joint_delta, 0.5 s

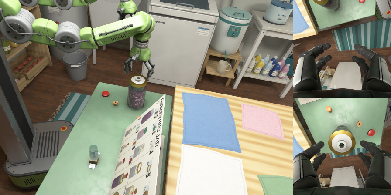R joints 3 22 41 46 127 139 -23, 616 -225 215, 1 1 -100, -84 55 0, 91, tips 18 -53 146, 18 54 146, -18 53 146, -18 -53 146. L joints -18 18 62 41 131 137 110, 617 9 329, 22 -12 -97, -76 60 -24, 60, tips 18 38 147, 18 -37 146, -18 -37 146, -18 37 146. Torso joints 814. Base. Camera 384 -1029 802, 25 70 -66, 96 -25 11

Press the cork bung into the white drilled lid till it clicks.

R497399654484442571268467t500514500i500482500m500483500r500517500 L500499500500500500500501i500500500m500500500r500500500 B500500500
